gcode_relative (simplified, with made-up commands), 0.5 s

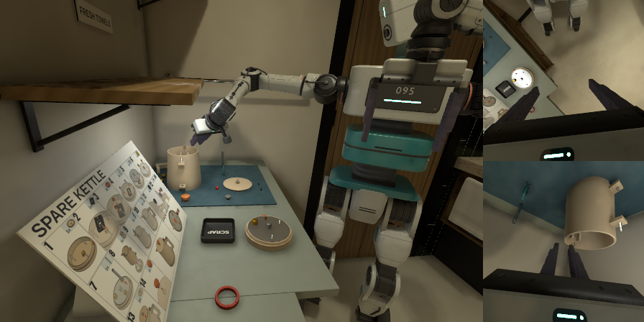R 247 -707 984, -36 -69 -62, 89 -46 0, 24. L 439 -37 1138, 0 0 -100, 0 100 0, 128. Base. Camera 1043 -163 1261, -86 -36 -35, -40 91 5

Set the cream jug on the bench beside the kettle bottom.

T1 G91 G1 X0.4 Y1.1 Z-28.9 A-0.5 B-0.2 C-0.5 S24.3
